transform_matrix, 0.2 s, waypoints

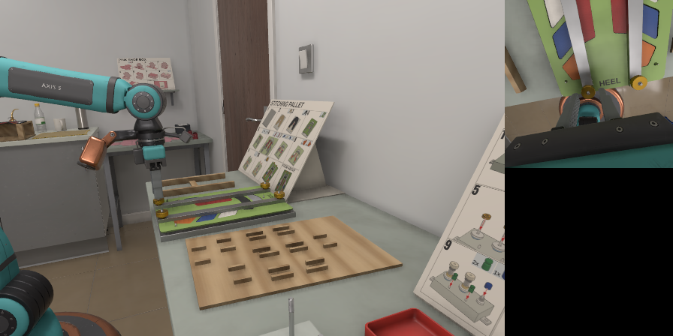R 398 -196 67, 0 0 -100, -27 -96 0, 36. Camera 112 -980 310, 58 78 -24, 79 -61 -4
matrix: 0.962 -0.273 0.004 0.398 -0.273 -0.962 0.003 -0.196 0.003 -0.004 -1.000 0.067; gripper: 0.036

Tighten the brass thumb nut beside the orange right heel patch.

matrix: 0.992 0.124 0.001 0.395 0.124 -0.992 0.004 -0.205 0.002 -0.004 -1.000 0.087
